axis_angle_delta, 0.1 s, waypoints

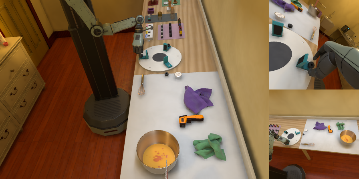R 159 431 49, 0 -1 -100, 92 -40 0, 24, tips 19 26 148, 20 86 150, 8 52 89, -13 48 79. Base. Camera 1620 338 1074, -72 -1 -70, 12 98 -14

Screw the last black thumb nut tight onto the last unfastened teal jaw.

position: 0.5 -0.1 2.1; rotation: 0.04 0.01 1.00 11.9; gripper: 2.6; thumb: 0.1 -0.2 0.1; index: 0.0 0.3 0.0; middle: -0.1 0.1 -0.1; ring: 0.0 0.0 0.0
